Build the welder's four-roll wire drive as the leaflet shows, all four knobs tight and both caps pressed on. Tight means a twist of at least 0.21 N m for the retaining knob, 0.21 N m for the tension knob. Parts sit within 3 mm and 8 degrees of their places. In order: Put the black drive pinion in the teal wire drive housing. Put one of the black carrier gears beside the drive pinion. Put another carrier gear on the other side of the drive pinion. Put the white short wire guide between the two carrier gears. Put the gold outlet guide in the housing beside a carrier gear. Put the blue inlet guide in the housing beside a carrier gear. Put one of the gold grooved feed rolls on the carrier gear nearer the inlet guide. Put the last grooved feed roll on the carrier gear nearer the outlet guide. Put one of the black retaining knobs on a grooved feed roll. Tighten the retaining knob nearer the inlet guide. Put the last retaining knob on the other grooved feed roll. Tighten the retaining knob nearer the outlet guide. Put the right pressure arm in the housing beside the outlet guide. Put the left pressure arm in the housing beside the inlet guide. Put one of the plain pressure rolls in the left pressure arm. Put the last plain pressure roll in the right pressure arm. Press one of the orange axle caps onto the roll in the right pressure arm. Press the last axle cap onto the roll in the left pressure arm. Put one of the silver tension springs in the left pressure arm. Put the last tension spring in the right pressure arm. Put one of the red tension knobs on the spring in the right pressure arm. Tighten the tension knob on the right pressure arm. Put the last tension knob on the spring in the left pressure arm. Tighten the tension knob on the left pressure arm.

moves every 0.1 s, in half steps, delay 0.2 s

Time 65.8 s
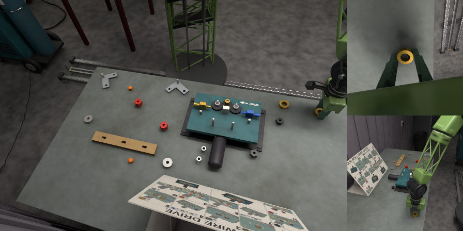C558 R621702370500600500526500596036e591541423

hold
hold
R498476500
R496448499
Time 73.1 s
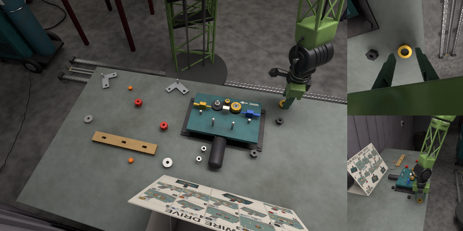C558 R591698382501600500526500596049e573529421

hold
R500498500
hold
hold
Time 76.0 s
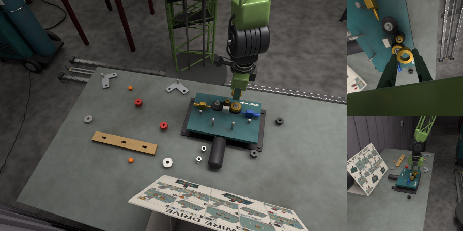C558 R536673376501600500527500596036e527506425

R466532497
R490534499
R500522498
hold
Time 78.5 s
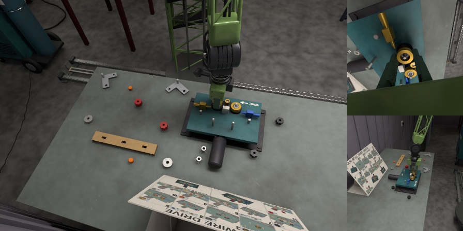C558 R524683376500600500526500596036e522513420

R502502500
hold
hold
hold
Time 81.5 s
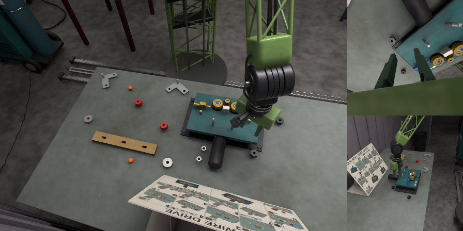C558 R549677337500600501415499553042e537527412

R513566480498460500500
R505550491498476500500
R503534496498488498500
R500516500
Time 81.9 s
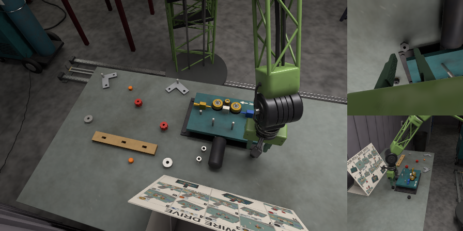C558 R553691331500600500403500522042e540540405

hold
hold
hold
R500514502
R500528502500500502500
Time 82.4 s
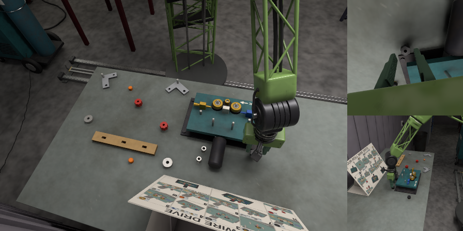C558 R553693331500600500402501521042e540542405

R500536500
R500534500
R500522500
hold
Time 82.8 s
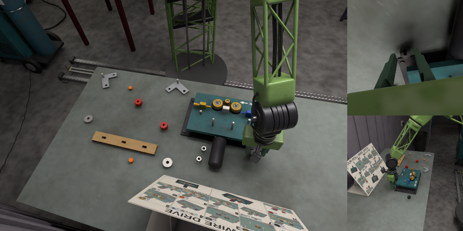C558 R553699331500600500402500521042e541547403

hold
hold
R500500500500500500473
hold
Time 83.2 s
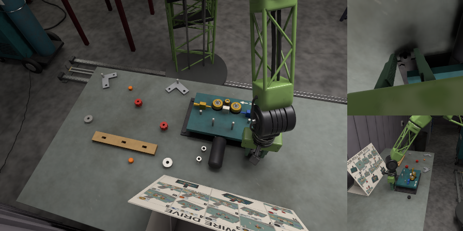C558 R553701331500600500402500521042e541547402

hold
hold
hold
hold
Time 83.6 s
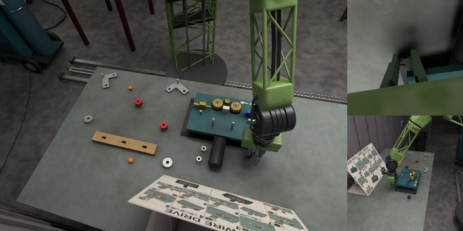C558 R553701331500600500402500521027e541547402

hold
hold
R500482500
R500460500502496498500
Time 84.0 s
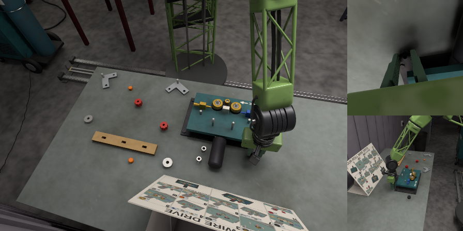C558 R553701331500600500402500521026e541547402

R500426502502476498500
R498402502500454500500
R497390506500436500500
R497392508500424500500
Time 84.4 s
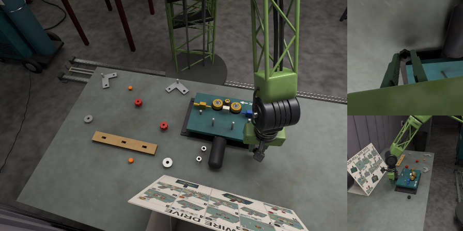C558 R553685331500600500400500502026e540536407

R496402512500420500500
R496410516502420500500
R496418518502420500500
R493424519500420500500
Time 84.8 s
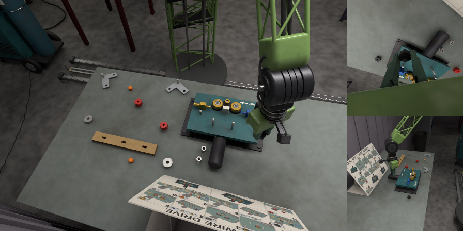C558 R552663334500600500417500445026e538520416

R492430527500422500500
R489436533500424500500
R486446540500424500500
R483456550502424500500
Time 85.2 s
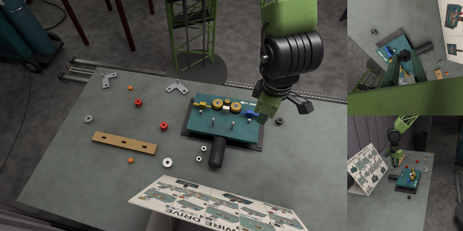C558 R550647339500600500463500407026e536508425

R481472560502424500500
R481488566500424500500
R478506568500424500500
R479524566500424500500
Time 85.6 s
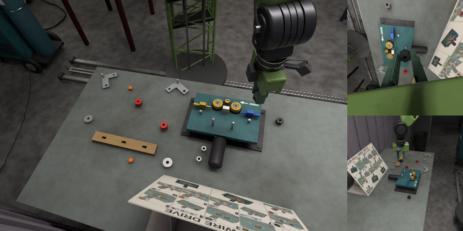C558 R546641352500600500522500402026e533497434

R482544558500424500500
R485560552500424500500
R488576541502424500500
R492588529502428500500
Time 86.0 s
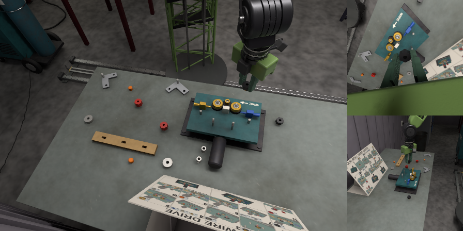C558 R542650366501600500573499431026e532495435

R495588520500438500500
R496576512498454500500
R499558506498470500500
R500538502500482500500
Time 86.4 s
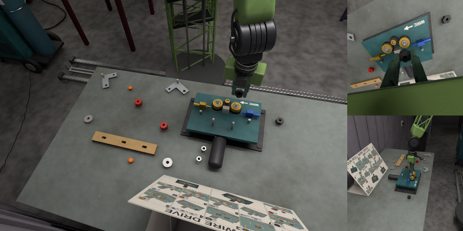C558 R541668371500600500596500472026e532505427

R500522502500492500500
R500508500
R500500500500500500500
hold
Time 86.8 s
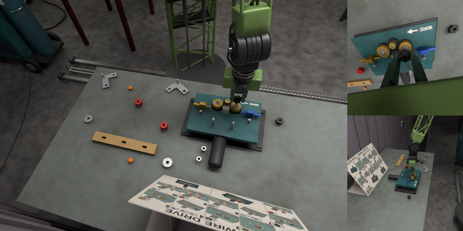C558 R541674371500600500598500480026e533509424

hold
R500510498
R502520498
R502520498
R500512500
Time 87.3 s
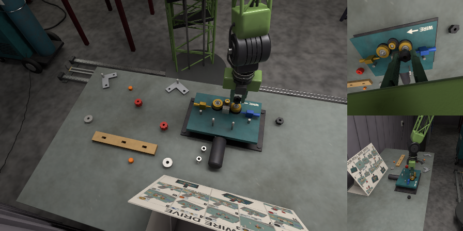C558 R541676371500600500598500480026e533510423

R500514500
R500518500
R500512500
hold
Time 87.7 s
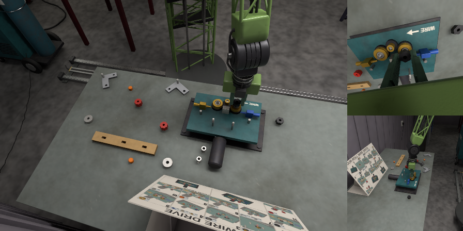C558 R541680371500600500598500480026e533513421

R500502500
hold
R500502500500504500500
R500502500500522500500
R500502500500544500500
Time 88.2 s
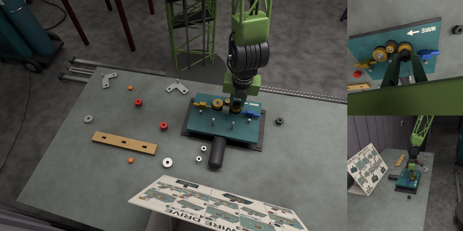C558 R541680371500600500598500480026e533513421

R500502500500562500500
R500502500500574500500
R500502500500580502500
R500502500500582502500
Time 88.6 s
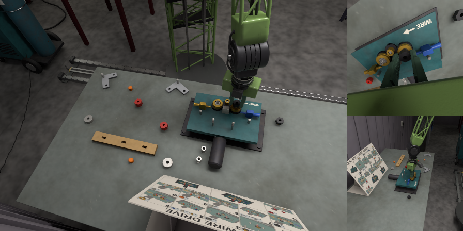C558 R541680371500600500584500445026e533513421

R500502500500582500500
R500502500500580500500
R500502500500580500500
R500502500500582500500
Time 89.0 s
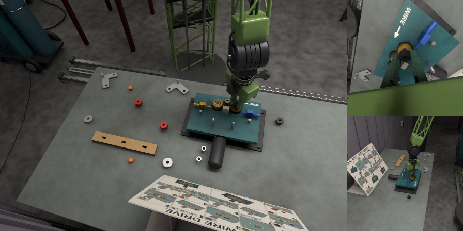C558 R541680371500600500536500407026e533513421

R500502500500582500500
R500502500500580500500
R500502500500580500500
R500502500500582500500
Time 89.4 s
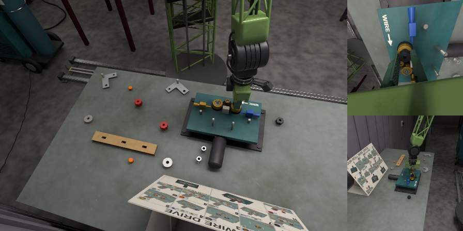C558 R541680371500600500475500403026e533513421

R500502500500582500500
R500502500500580500500
R500502500500580500500
R500502500500582500500
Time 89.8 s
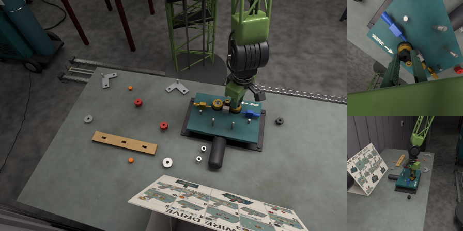C558 R541680371500600500423500436026e533513421

R500502500500582500500
R500502500500582500500
R500502500500582500500
R500502500500580500500
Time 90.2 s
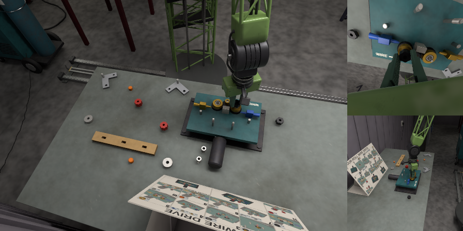C558 R541680371500600500400500492026e534513421

R500500500500580500500
R500500500500582500500
R500500500500582500500
R500500500500580500500
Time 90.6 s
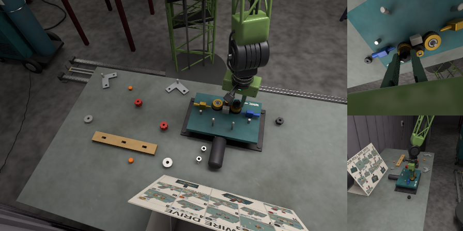C558 R541680371500600500415500552026e534513421

R500500500500580500500
R500500500500580500500
R500500500500580500500
R500500500500580500500
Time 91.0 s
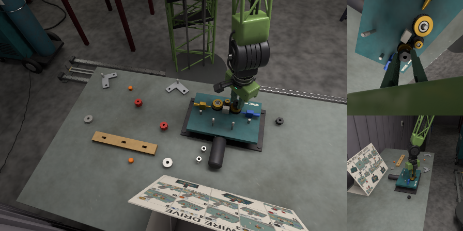C558 R541680371500600500462500592026e534513421

R500500500500578500500
R500500500500578500500
R500500500500580500500
R500500500500580500500
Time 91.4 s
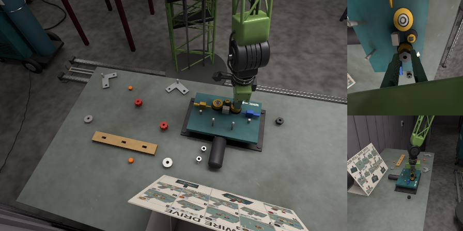C558 R541680371500600500522500598026e534513421

R500500500500580500500
R500500500500580500500
R500500500500580500500
R500500500500568500500
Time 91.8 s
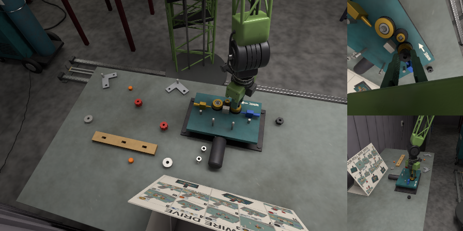C558 R541680371500600500575500566026e534513421

R500500500500536500500
hold
hold
R500500500500498500510
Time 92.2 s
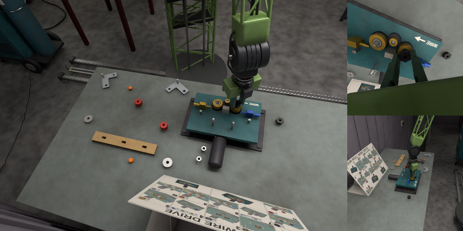C558 R541680371500600500595500533026e534513421

R500500500500494500508
R500500502500482500500
R500500500500466500500
R500498500500446500500
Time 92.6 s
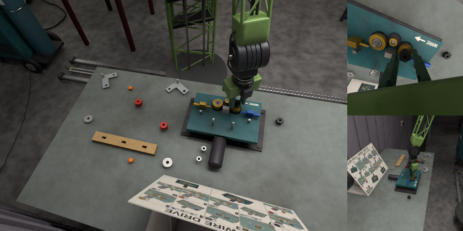C558 R541680371500600500593500536034e534513421

R500500500500428500500
R500500500500422500500
R500500500500422500500
R500500500500422500500
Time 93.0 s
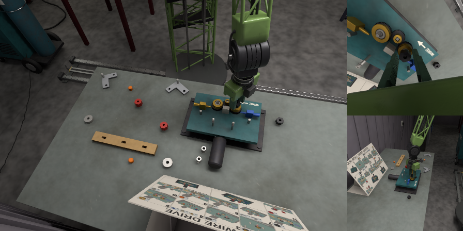C558 R541680371500600500567500574034e534513421

R500500500502422500500
R500500500502422500500
R500500500500424498500
R500500500500424498500
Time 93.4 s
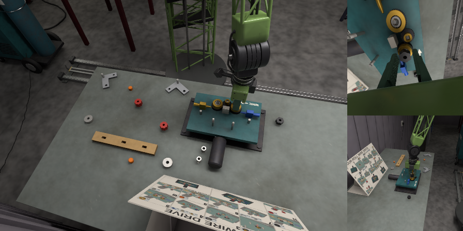C558 R541680371500600500513500599034e534513421

R500500500500422500500
R500500500500422500500
R500500500500422500500
R500500500500422500500
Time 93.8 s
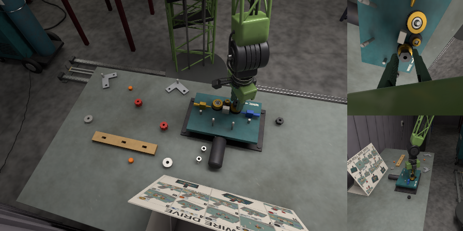C558 R541680371500600500454500589034e534513421

R500500500500422500500
R500500500500422500500
R500500500500422500500
R500500500500422500500
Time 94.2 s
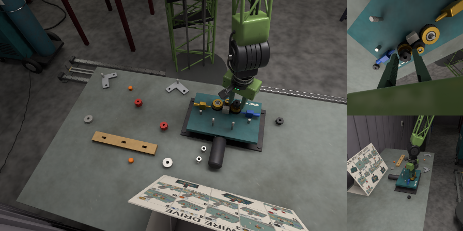C558 R541680371500600500412500547034e534513421

R500500500500422500500
R500500500500422500500
R500500500500422500500
R500500500500422500500
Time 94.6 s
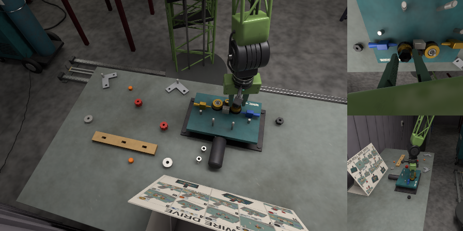C558 R541680371500600500401500488034e534513421

R500500500500422500500
R500500500500424500500
R500500500500424500500
R500500500500422500500
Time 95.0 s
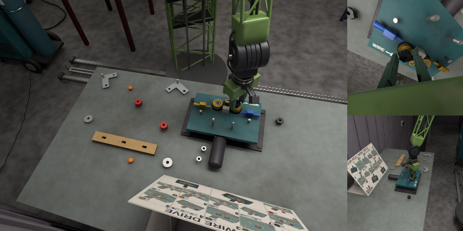C558 R541680371500600500425500434034e534513421

R500500500500422500500
R500500500500422500500
R500500500500422500500
R500500500500422500500
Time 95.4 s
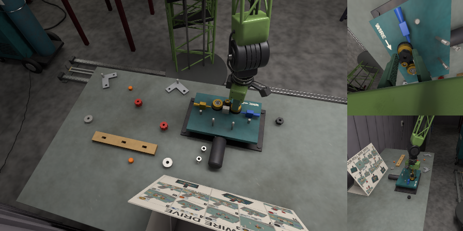C558 R541680371500600500476500403034e534513421

R500500500500422500500
R500500500500422500500
R500500500500422500500
R500500500500422500500
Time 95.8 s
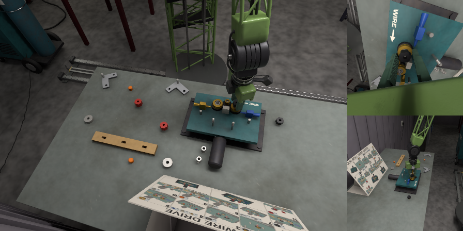C558 R541680371500600500536500407034e534513421

R500500500500422500500
R500500500500422500500
R500500500500422500500
R500500500500422500500
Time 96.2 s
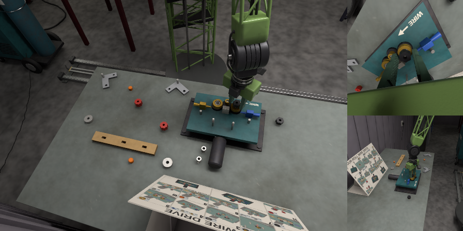C558 R541680371500600500583500444034e534513421

R500500500500434500500
R500500500500464500500
hold
R500500500500498500500
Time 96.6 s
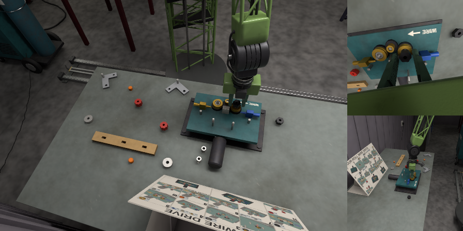C558 R541680371500600500600500493034e534513421

hold
hold
R500500500500502500481
R500500500500504500500
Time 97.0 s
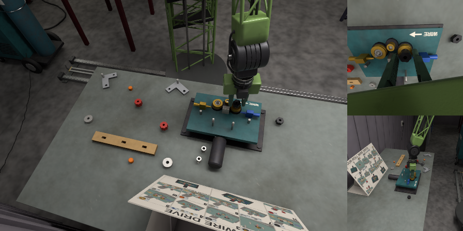C558 R541680371500600500600500496034e534513421

R500500500500510500500
R500500500500522500500
R500500500500546500500
R500500500500568500500
